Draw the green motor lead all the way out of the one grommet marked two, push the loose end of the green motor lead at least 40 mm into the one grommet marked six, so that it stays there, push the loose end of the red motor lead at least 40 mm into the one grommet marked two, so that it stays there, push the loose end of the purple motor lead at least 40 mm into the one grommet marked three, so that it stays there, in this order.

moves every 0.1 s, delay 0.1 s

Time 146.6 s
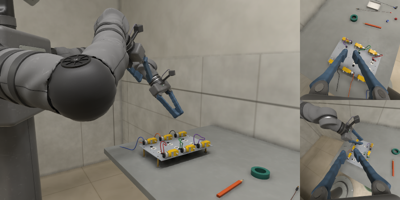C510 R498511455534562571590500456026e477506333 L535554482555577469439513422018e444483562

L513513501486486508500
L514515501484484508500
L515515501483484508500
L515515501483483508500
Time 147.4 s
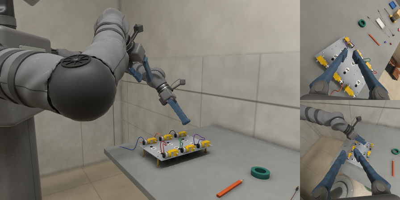C510 R498511455534562571590500456026e477506333 L544563482553575461471473408018e448493560

L515515501483484508500
L515515502483483508500
L515514502484483508500
L514513501485485508500
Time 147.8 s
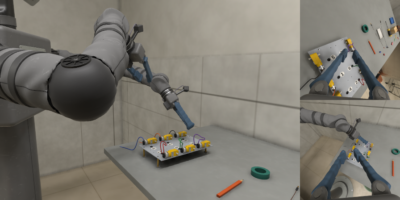C510 R498511455534562571590500456026e477506333 L549568483553573457492454412018e449499558

L511511501488488506500
L508508501491491504500
L505505500
hold
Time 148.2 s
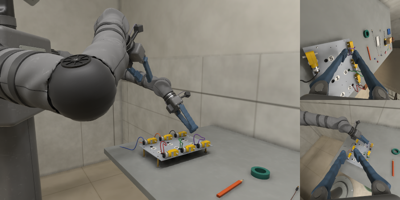C510 R498511455534562571590500456026e477506333 L553571483554571455507442419018e450504557

L501500500
hold
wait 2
L501502499
L503503498
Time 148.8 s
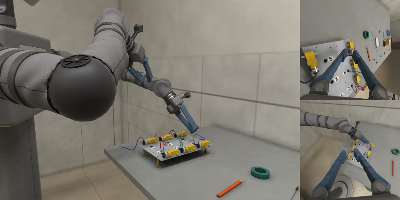C510 R498511455534562571590500456026e477506333 L553572483555571455508442419018e450504557

L505507496
L507509494
L508511493
L508511493
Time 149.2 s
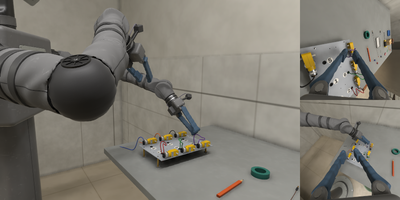C510 R498511455534562571590500456026e477506333 L555574481554571455508442419018e451506555

L507509494
L505506496
L503504497
Le502498498
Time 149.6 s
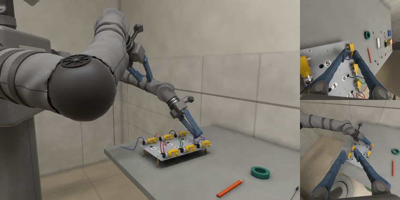C510 R498511455534562571590500456026e477506333 L557577479554571455508442419018e454508552

hold
L501500500500500500482
hold
hold
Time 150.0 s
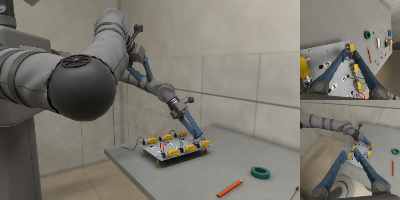C510 R498511455534562571590500456026e477506333 L557577479554571455508442419017e454507552

hold
L500500501
L500502501
L500505502
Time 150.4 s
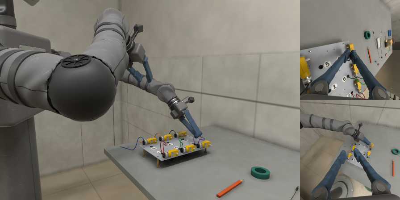C510 R498511455534562571590500456026e477506333 L558577479554571455508442419001e454507552

L501507504
L501508505
L501507505
L501505504500500500517
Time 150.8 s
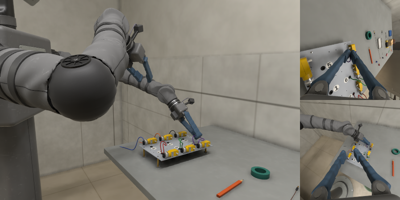C510 R498511455534562571590500456026e477506333 L558579481554571455508442419001e454508552

L501503503
L501501502
hold
hold
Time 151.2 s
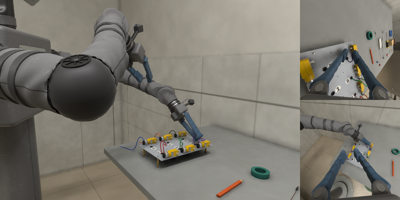C510 R498511455534562571590500456026e477506333 L558580481554571455508442419017e454509552

hold
hold
hold
hold
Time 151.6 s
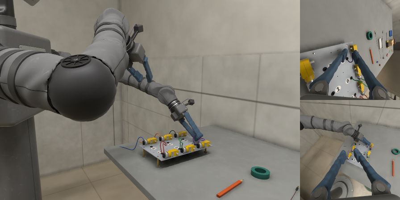C510 R498511455534562571590500456026e477506333 L558580482554571455508442419017e454509552

L498498501
L496495502
L493491504
L491488505502502499500
